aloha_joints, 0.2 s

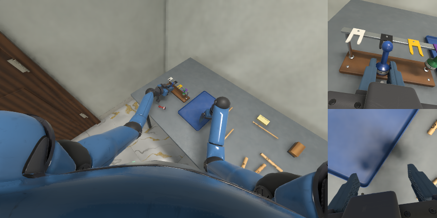R joints 5 9 105 0 -114 -5, 476 -251 848, 0 0 -100, 0 -100 0, 94. L joints -5 27 57 58 -38 -67, 741 40 857, 69 -59 -42, -65 -76 0, 24. Torso joints 665. Camera 98 9 1575, 51 7 -86, 14 -99 0
[-0.087, 0.469, 0.990, 1.009, -0.670, -1.178, 0.25, 0.088, 0.153, 1.837, 0.000, -1.990, -0.088, 1.00, 0.665]

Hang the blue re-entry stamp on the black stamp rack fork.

[-0.100, 0.505, 0.932, 1.025, -0.648, -1.197, 0.14, 0.089, 0.154, 1.836, 0.000, -1.990, -0.089, 1.00, 0.665]
